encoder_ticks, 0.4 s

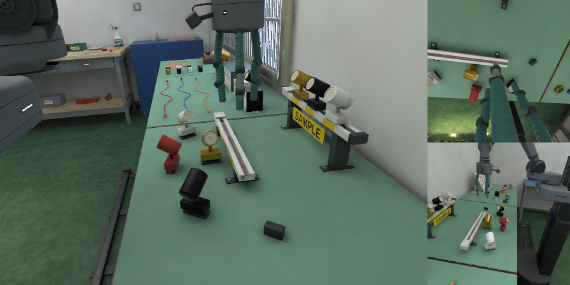R joints -25 2 28 105 -15 55 -43, 531 206 210, 0 -1 -100, 78 -62 0, 65. Torso joints 843. Camera 411 -356 382, 10 90 -44, 99 -13 -5
1761,2072,2364,3246,1878,2676,1561,65,843

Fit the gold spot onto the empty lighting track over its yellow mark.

1768,2002,2382,3273,1900,2623,1345,65,843
